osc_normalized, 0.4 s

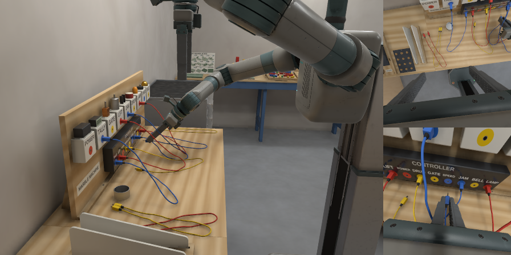R 732 -190 86, 71 0 -71, 0 -100 0, 12. L 531 228 457, 0 0 -100, 0 -100 0, 128. Base. Camera 439 1114 583, 8 -95 -31, -100 -8 1

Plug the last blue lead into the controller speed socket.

[0.136, 0.016, -0.008, 0.000, 0.000, 0.000, 1.00, 0.000, 0.000, 0.000, 0.000, 0.000, 0.000, -1.00, 0.000, 0.000, 0.000]
